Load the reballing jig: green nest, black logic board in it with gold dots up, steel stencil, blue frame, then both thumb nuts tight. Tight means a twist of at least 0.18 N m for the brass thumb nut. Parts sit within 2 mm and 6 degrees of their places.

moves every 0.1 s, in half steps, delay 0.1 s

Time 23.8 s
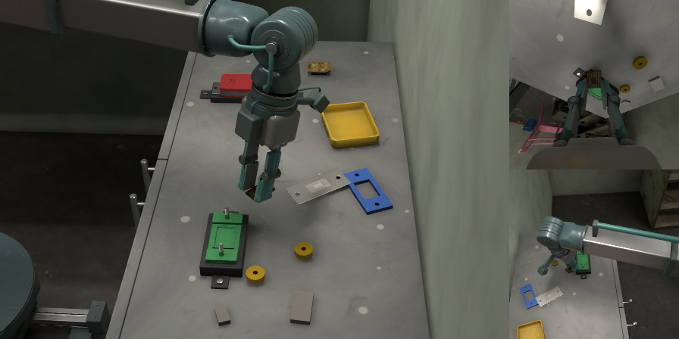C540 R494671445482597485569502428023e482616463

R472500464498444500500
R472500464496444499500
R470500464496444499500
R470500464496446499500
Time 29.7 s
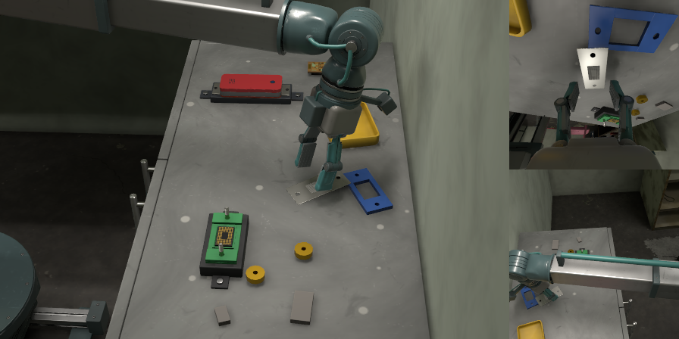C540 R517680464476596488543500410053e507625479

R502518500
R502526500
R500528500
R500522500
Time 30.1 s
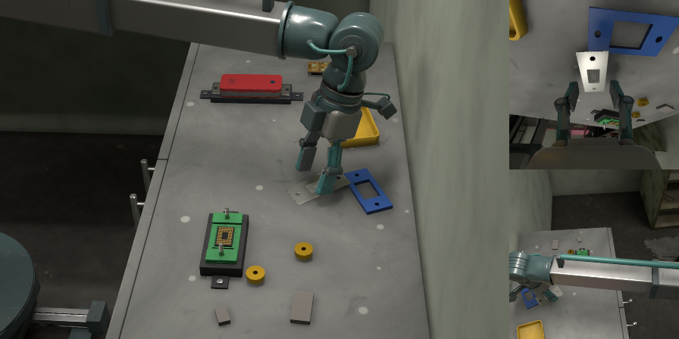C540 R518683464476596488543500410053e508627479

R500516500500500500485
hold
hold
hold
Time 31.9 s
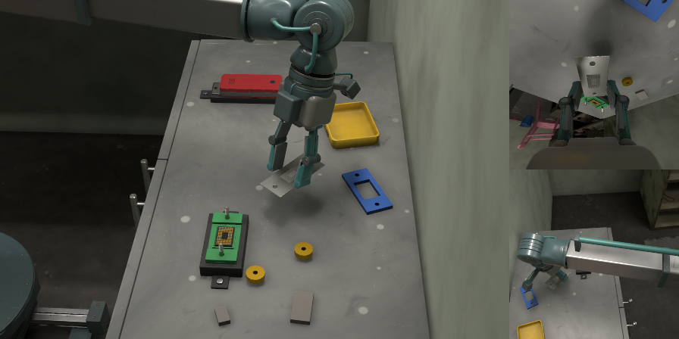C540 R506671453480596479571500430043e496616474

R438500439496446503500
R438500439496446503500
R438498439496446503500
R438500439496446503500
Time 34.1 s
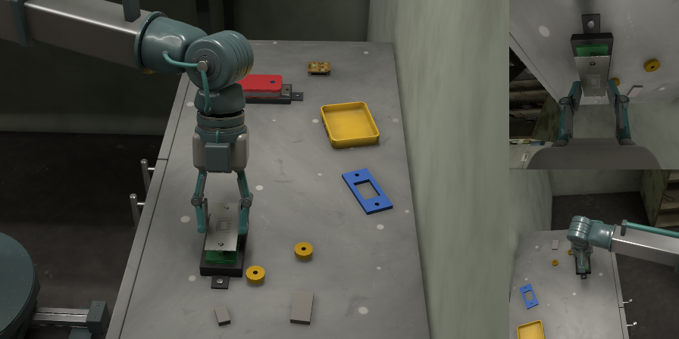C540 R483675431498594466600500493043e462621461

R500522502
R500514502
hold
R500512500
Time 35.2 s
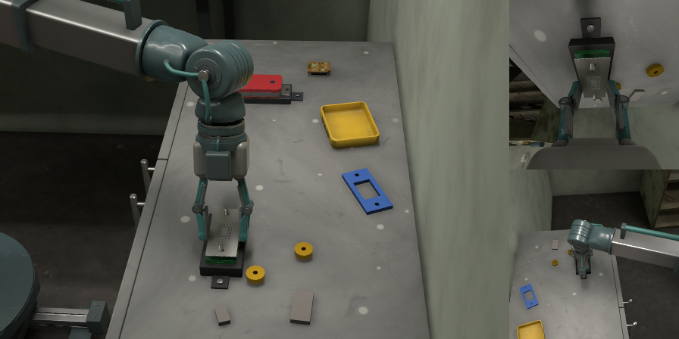C540 R483678431498594466600500493043e462624462

hold
R500496500
hold
hold
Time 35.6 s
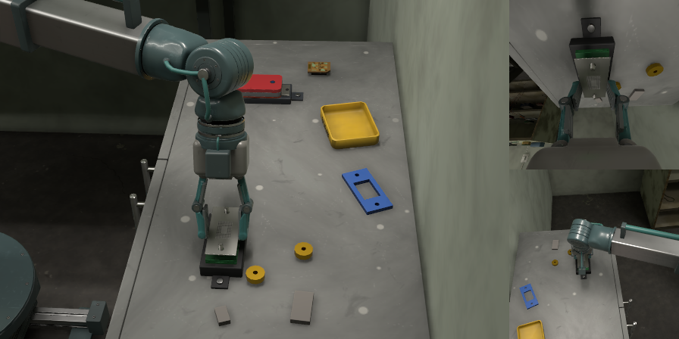C540 R483677431498594466600500493043e462623462

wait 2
R500506500
R500514500
R500518500
R500516500
hold
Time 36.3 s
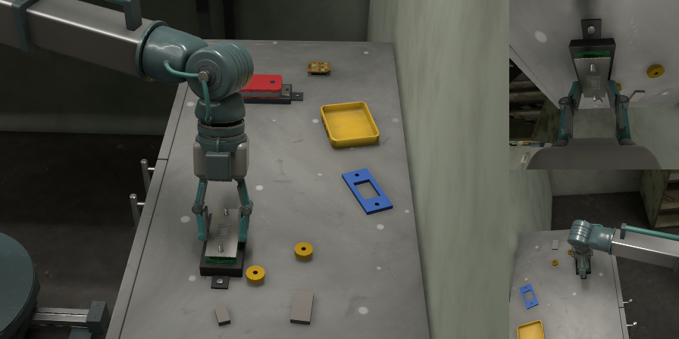C540 R483679431498594466600500493043e462624462

hold
hold
hold
R500500500500500500510
R500500500500500500508
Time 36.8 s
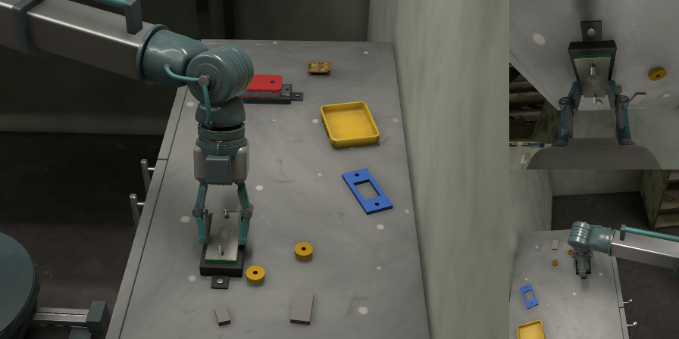C540 R483680431498594466600500493043e462625462

hold
hold
hold
hold
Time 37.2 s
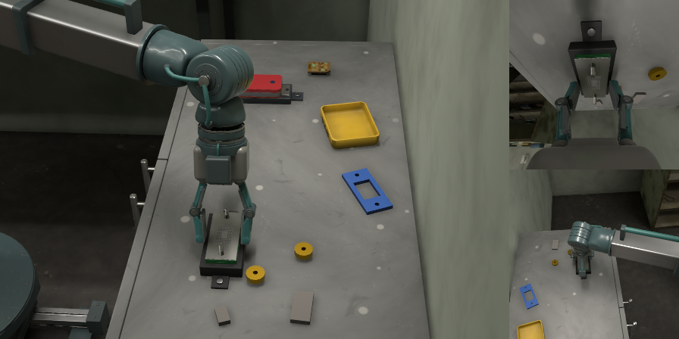C540 R483680431498594466600500493051e462625462

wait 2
R502486502
R507472505502500500500
R527456518506494501500
R550450533510490500500
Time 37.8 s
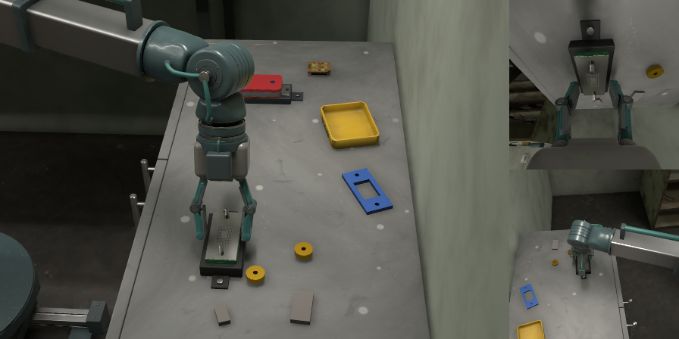C540 R484678431498594466600500493051e462624462

R583460554516482500500
R608474570520478499500
R626488582522474501500
R632496585525472502500
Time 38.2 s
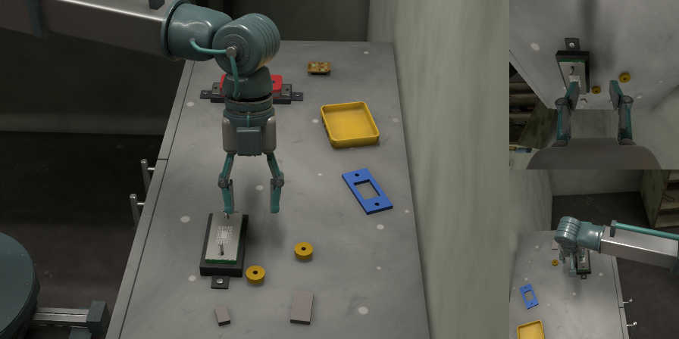C540 R496672439500597474600500502051e471617464

R637500588525470502500
R637502588525470502500
R635508588525470504500
R630514585525472504500
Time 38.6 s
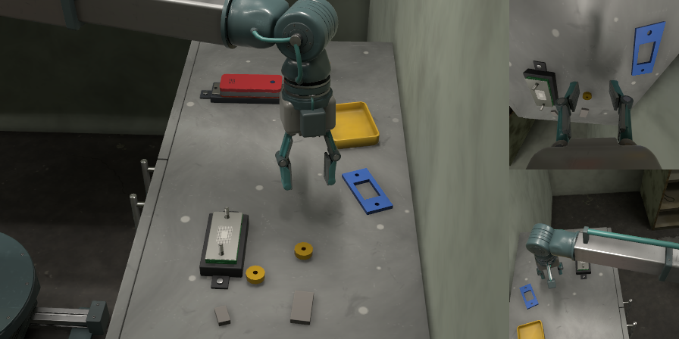C540 R517672453502599487599500517051e490616468

R615530575523474505500
R592544561519480503500
R561550541512486502500
R534546523
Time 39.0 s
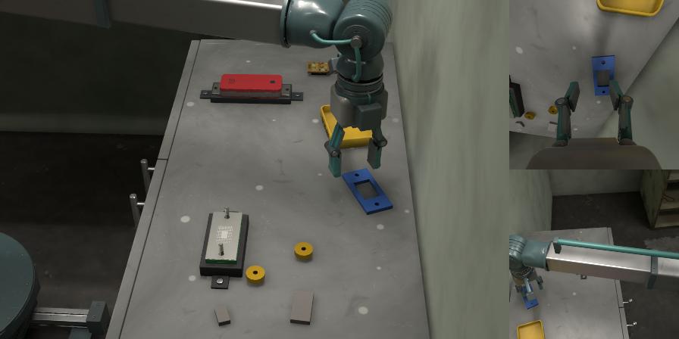C540 R534676464500600498595500530051e508618472

R514532510
R505518503
hold
hold
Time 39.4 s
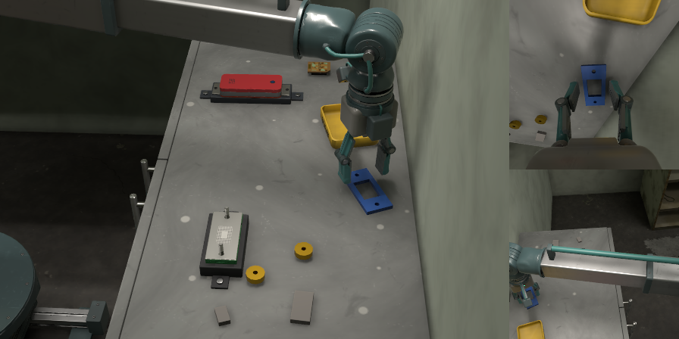C540 R537681466500600500595500532051e513623473

hold
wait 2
R500508500
R500518500
R500526500
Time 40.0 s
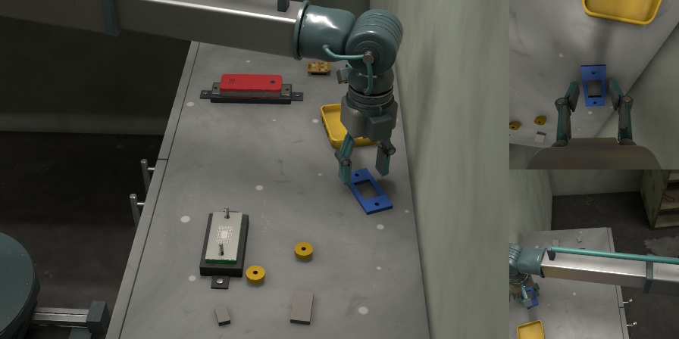C540 R537682466500600500595500532051e513624473

R500528500
R500522500
R500516500500500500483
hold
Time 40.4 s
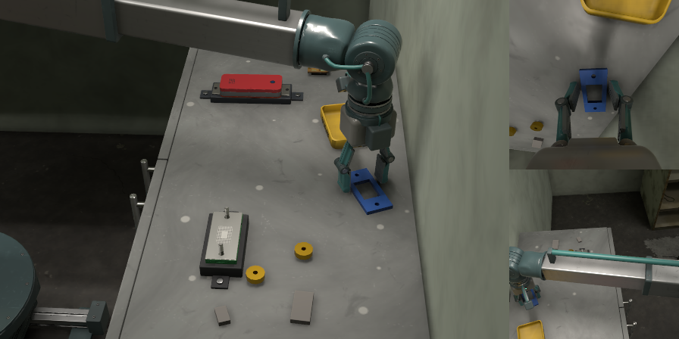C540 R537686466500600500595500532051e513627473

hold
hold
hold
hold
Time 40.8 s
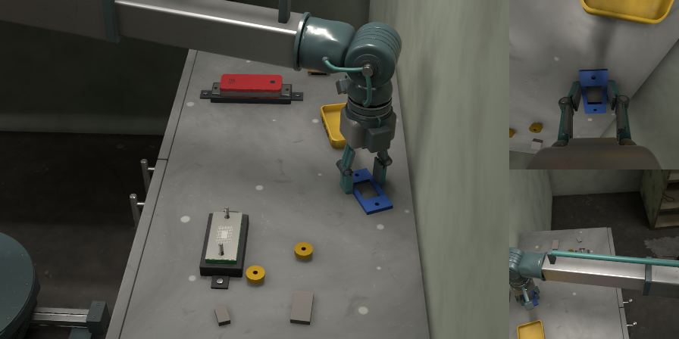C540 R537686466500600500595500532043e513628473

hold
R502486500
R500470498
R491444495500502500500
R478424487500504500500
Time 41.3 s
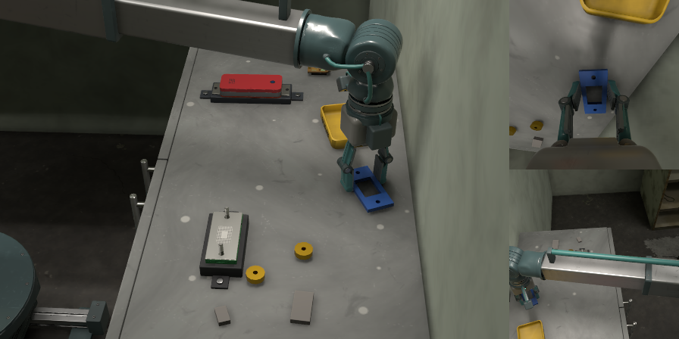C540 R537684466500600500595500532043e513627473

R447422470500512500500
R414434453500518500500
R385456437500524500500
R370478431500528500500
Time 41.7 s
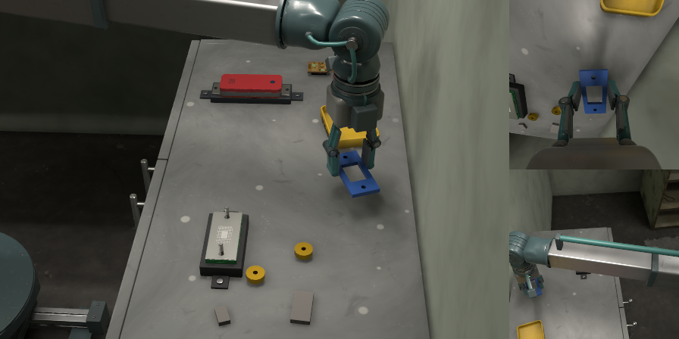C540 R529673461500600500597500526043e507617470

R365490426500530502500
R363496424500530502500
R363498424500530502500
R365500426500530500500
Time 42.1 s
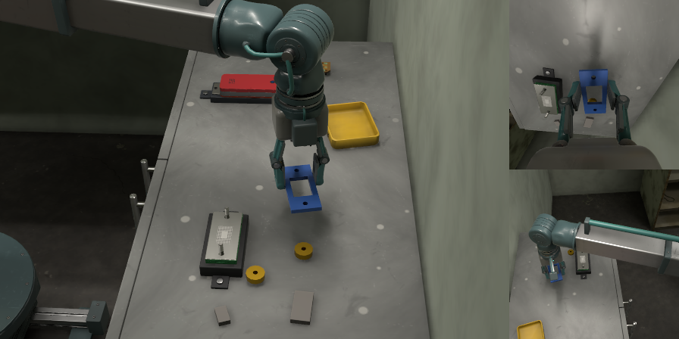C540 R508671450500600501599500511043e488615461

R376502432500526500500
R392504440498524500500
R418508454498518502500
R445510470
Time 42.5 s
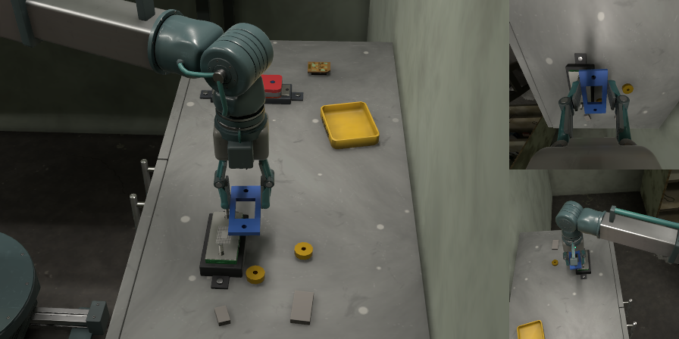C540 R489672439500600501600500497043e469615452

R469508483500506500500
R485506492
R493502497500502500500
hold
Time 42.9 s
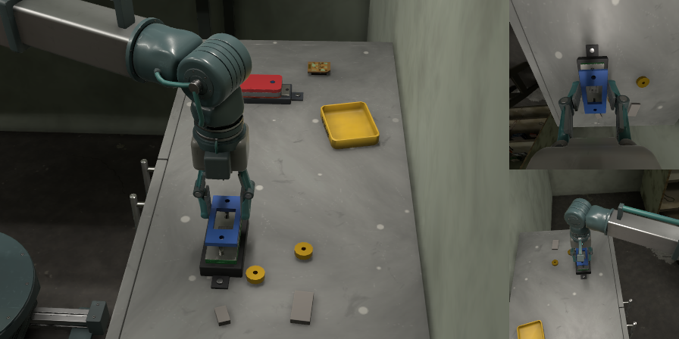C540 R484673436500600500600500493043e463616449

hold
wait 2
R498510500
R498518500
R498528500
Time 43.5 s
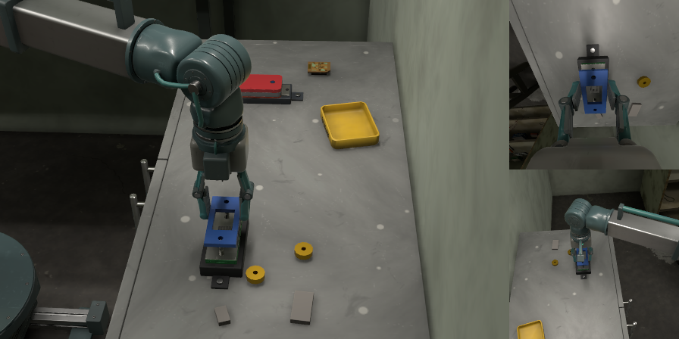C540 R484673436500600500600500492043e462616449

R500532500
R500528500
R500522500
hold
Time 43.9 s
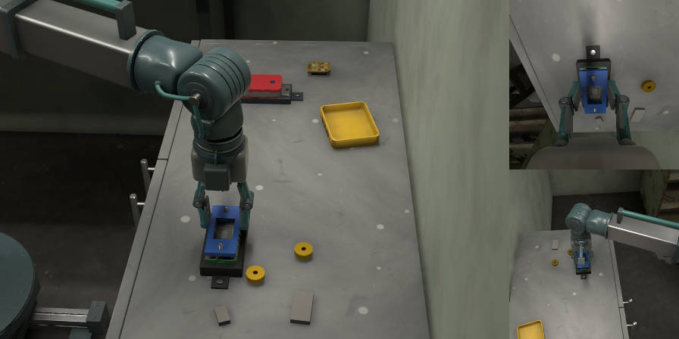C540 R484678436500600500600500492043e462620449

hold
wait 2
R500500500500500500510
R500500500500500500508
hold
